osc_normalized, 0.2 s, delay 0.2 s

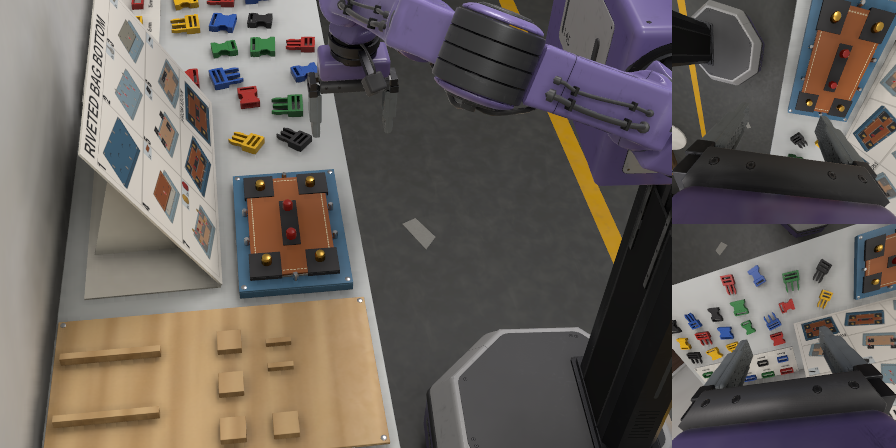R 597 -266 1104, 0 0 -100, 0 100 0, 94. L 438 -6 998, 0 0 -100, 100 7 0, 94. Base. Camera 511 1043 1848, -3 -70 -71, -100 4 1

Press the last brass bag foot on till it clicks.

[0.000, 0.000, 0.000, 0.000, 0.000, 0.000, -1.00, 0.000, 0.000, 0.000, 0.000, 0.000, 0.000, -1.00, 0.000, 0.000, 0.000]
